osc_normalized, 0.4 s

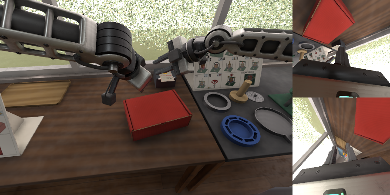R 518 -184 256, 55 57 -61, -74 -2 -68, 30. L 455 -89 253, 54 -28 -80, 75 58 30, 0. Base. Head -16 44. Camera 119 -23 510, 69 -20 -69, -28 -96 0

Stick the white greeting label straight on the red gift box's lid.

[0.251, -0.274, -0.168, 0.008, -0.415, -0.109, 0.46, 0.190, -0.227, -0.228, 0.105, 0.095, -0.384, 1.00, 0.000, 0.000, 0.000, 0.000, 0.000]
